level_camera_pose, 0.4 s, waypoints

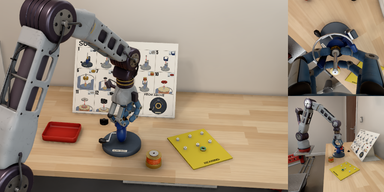R -56 840 1278, -1 100 0, 63 0 77, 20, tips 19 -18 131, 18 18 131, -18 12 129, -18 -11 129. Camera 952, 1 50 87, 100 -1 0
R486710570499600500563500577020t500500500i500500500m500500500r500500500

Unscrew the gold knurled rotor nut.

R487710574499600500472499596005t500506497i500490495m500496498r500504498
